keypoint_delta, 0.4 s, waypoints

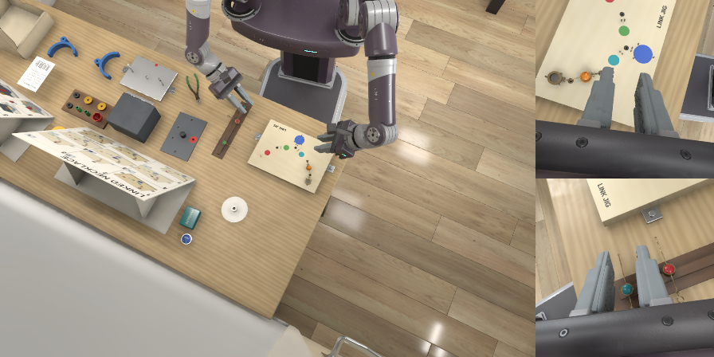R -139 1258 645, 58 66 -48, -64 0 -77, 26. L 91 1207 489, -63 76 19, 28 0 96, 25. Base. Camera 2109, -5 95 30, 100 5 0

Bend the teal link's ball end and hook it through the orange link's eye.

R485502509507499512506499502 L500500500 B500500500
